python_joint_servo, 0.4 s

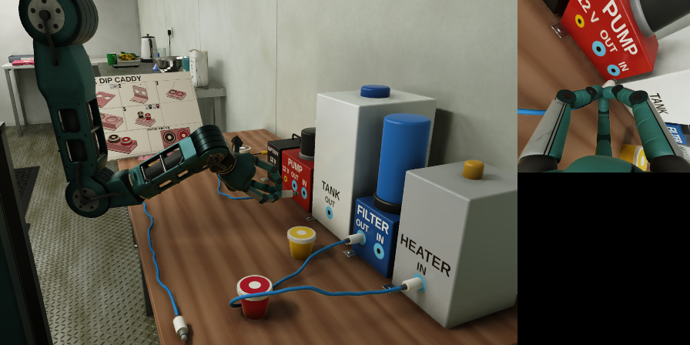R joints 21 -4 124 47 -96 41, 495 -25 65, 84 1 -55, 24 -91 34, 3, tips 0 -11 152, 6 3 150, -11 6 152. Torso joints 626. Base. Camera 121 -869 450, 34 87 -35, 93 -37 0
arm.servo_j([0.367, -0.070, 2.156, 0.821, -1.676, 0.709])
arm.gripper.move(0.003)
arm.move_thumb(0.000, -0.011, 0.152)
arm.move_index(0.006, 0.003, 0.150)
arm.move_middle(-0.011, 0.006, 0.152)
torso.move(0.626)
base.move(0.000, 0.000, 0.000)

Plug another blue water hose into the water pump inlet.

arm.servo_j([0.405, 0.000, 2.048, 0.860, -1.768, 0.568])
arm.gripper.move(0.000)
arm.move_thumb(0.000, -0.006, 0.150)
arm.move_index(0.005, 0.003, 0.150)
arm.move_middle(-0.006, 0.003, 0.149)
